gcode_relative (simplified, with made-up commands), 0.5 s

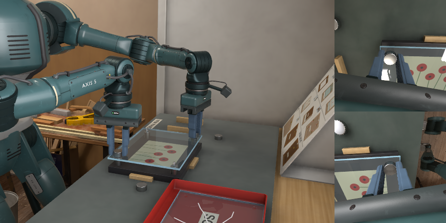R 431 -91 69, -1 1 -100, -98 -18 1, 24. L 581 119 68, 0 1 -100, -20 -98 -1, 24. Base. Camera 810 -882 431, -29 91 -28, 95 31 2

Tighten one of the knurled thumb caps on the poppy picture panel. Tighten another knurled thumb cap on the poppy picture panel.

T1 G91 G1 X-0.8 Y-0.1 Z0.0 A-0.2 B0.0 C0.9 S35.9
T2 G91 G1 X-0.3 Y-0.1 Z0.2 A0.0 B0.0 C1.0 S35.9
